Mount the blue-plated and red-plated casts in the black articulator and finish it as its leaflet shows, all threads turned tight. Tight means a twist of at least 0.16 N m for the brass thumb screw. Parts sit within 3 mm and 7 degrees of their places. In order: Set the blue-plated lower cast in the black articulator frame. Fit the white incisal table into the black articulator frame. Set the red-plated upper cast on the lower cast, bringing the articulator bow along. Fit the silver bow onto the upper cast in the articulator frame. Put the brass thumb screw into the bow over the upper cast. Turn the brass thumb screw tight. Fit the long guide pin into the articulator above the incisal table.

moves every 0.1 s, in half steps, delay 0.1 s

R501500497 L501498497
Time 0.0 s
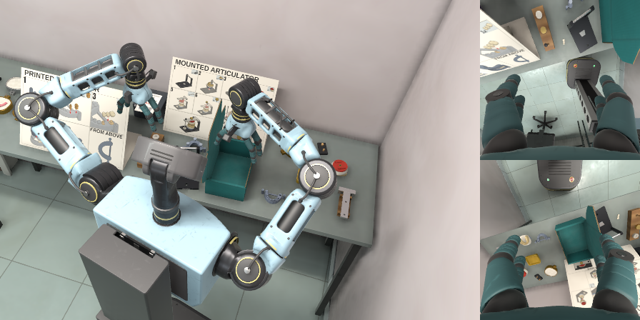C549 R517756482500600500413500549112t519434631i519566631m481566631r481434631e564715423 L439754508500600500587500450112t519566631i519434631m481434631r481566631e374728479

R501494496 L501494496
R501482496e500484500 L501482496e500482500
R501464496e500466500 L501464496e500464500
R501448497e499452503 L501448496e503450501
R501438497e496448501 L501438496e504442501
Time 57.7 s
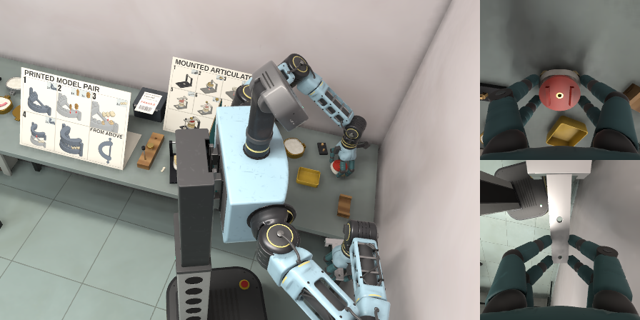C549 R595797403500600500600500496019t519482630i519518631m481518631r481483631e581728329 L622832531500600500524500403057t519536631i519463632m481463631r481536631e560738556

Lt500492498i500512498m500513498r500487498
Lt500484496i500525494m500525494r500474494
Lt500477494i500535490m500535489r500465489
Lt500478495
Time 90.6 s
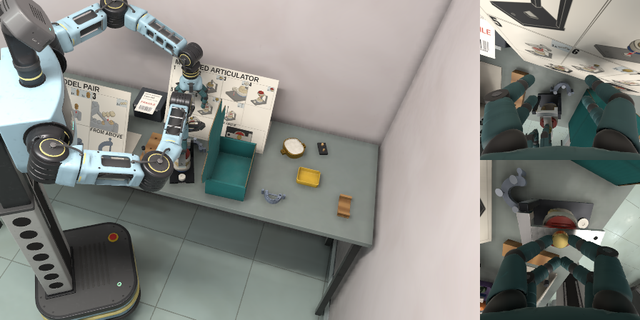C549 R465810525492600497517498401018t518483631i519518630m481507627r481495627e456751451 L474797572501600499600499509072t519544631i519455631m481455631r481544631e405722601

hold
R497500496502498501500t500510497i500485495m500495498r500505498
R497500494504490502500t500503499i500495498m500498499r500502499
R499500488504450502500t500499500i500501500m500501500r500499500
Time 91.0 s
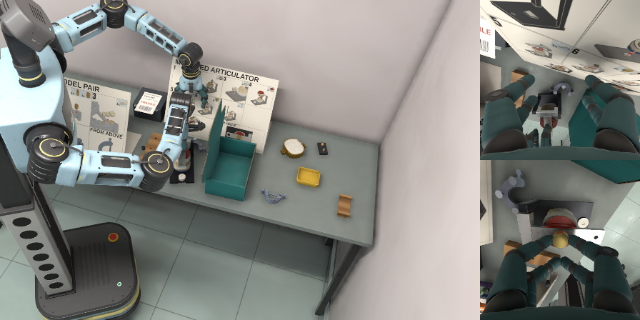C549 R465810525492600497517499401019t518483631i519518631m481507627r481495627e456751451 L474797572501600499600499509072t519544631i519455631m481455631r481544631e405722601

R502500483502408501500t500497500i500503500m500503500r500497500
R508498481500380500500t500495500i500505500m500505500r500495500
R509498482500370500500e508476502
R515496485500366500500i500501500e508474502
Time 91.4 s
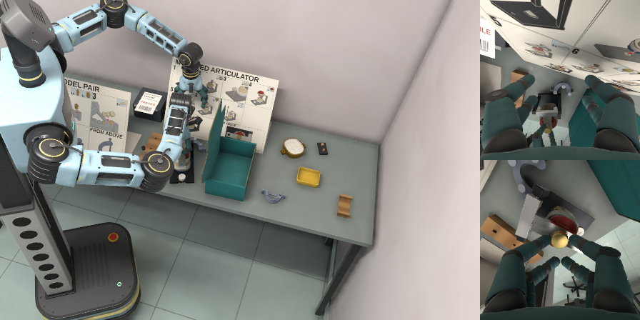C549 R466810522494600494566500425026t518479631i519522631m481510627r481491627e457750450 L474797571501600499600499509072t519544631i519455631m481455631r481544631e405722601

R516498488500366500500m500507502r500492502e508476502
R517498493500366500500i500499500m500508503r500490503e505480503
R517498498500366500500m500509503r500490503e504482505
R517498502500366500500i500501500r500493502e504482502
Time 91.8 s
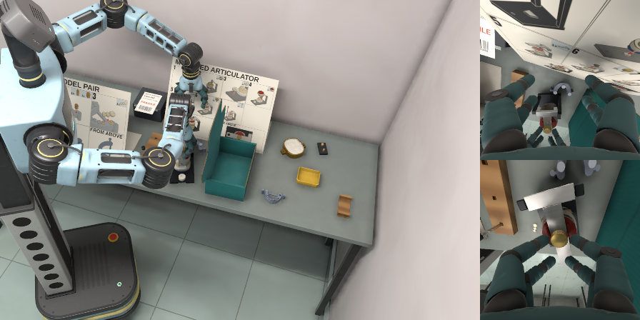C549 R469810521500600491600500499029t518477631i519522631m481517629r481483629e459746450 L474797571501600499600499509072t519544631i519455631m481455631r481544631e405722601

R518498505500366500500m500504501r500496501e504484502
R516498509500366500500r500497501e503486499
R512498511500366500500e503488504
R509498514500366500500e502488501
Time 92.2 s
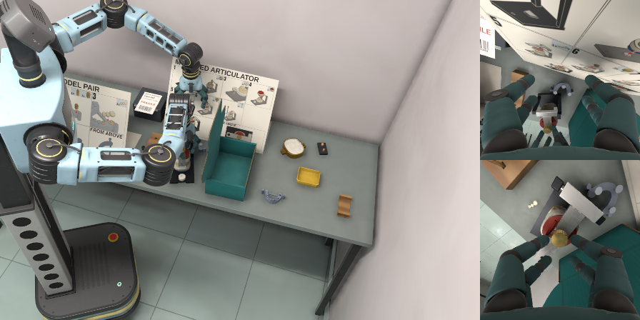C549 R472809522507600494568500574029t518477631i519523631m481522631r481478631e459743450 L474797571501600499600499509072t519544631i519455631m481455631r481544631e405722601

R505500516500366500500e502490501
R500498516500366500500e502490501
R498498517500368500500e502490501
R493498517500368500500
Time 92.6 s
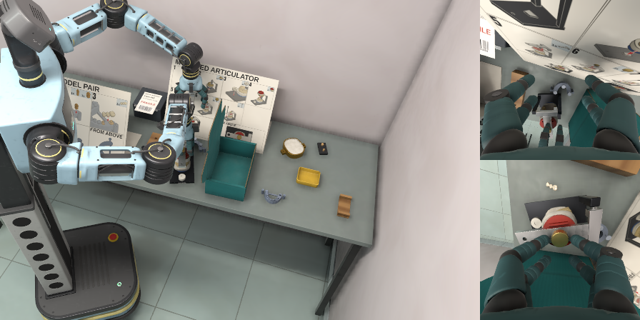C549 R473810525509600500501500600029t518477631i519523631m481522631r481478631e460741450 L474797571501600499600499509072t519544631i519455631m481455631r481544631e405722601

R490498515500366500500
R486498513500366500500
R484500509500366500500
R481500506500366500500e500496500
